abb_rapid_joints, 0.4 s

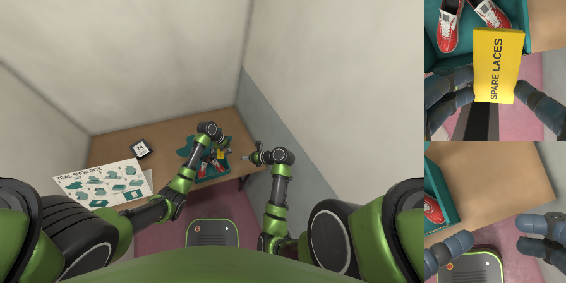R joints 14 -10 120 44 -96 76, 469 -229 254, 42 -2 -91, 1 -100 2, 35, tips 0 -27 129, 12 25 131, -12 25 131. L joints -25 16 93 38 -92 124, 493 -49 251, -8 0 -100, 0 -100 0, 34, tips 0 25 145, 12 -27 146, -12 -26 146. Torso joints 810. Base. Head 0 57. Camera 100 -2 1002, 54 0 -84, 0 -100 0
T_ROB_R: MoveAbsJ [14.2,-10.3,120.4,43.8,-95.6,76.5], vmax, fine, tool0;
T_ROB_R: g_MoveTo 35.0;
T_ROB_R: Set_thumb [0.0,-26.8,129.3];
T_ROB_R: Set_index [11.5,25.1,130.8];
T_ROB_R: Set_middle [-11.5,25.5,131.1];
T_ROB_L: MoveAbsJ [-24.7,15.6,92.9,37.7,-92.2,123.8], vmax, fine, tool0;
T_ROB_L: g_MoveTo 34.5;
T_ROB_L: Set_thumb [0.0,25.4,145.1];
T_ROB_L: Set_index [11.5,-26.5,146.2];
T_ROB_L: Set_middle [-11.5,-25.8,146.2];
Set_torso [809.5];
Set_base [0.0,0.0,0.0];
Set_head [0.0,57.1];

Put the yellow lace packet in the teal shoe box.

T_ROB_R: MoveAbsJ [13.9,-10.3,120.6,43.7,-95.5,76.6], vmax, fine, tool0;
T_ROB_R: g_MoveTo 35.8;
T_ROB_R: Set_thumb [0.0,-27.4,129.2];
T_ROB_R: Set_index [11.5,24.6,130.7];
T_ROB_R: Set_middle [-11.5,25.0,131.0];
T_ROB_L: MoveAbsJ [-24.6,15.5,93.1,37.7,-92.3,123.7], vmax, fine, tool0;
T_ROB_L: g_MoveTo 19.7;
T_ROB_L: Set_thumb [0.0,13.3,141.9];
T_ROB_L: Set_index [11.5,-17.6,144.2];
T_ROB_L: Set_middle [-11.5,-13.2,142.5];
Set_base [-11.8,-93.4,10.7];
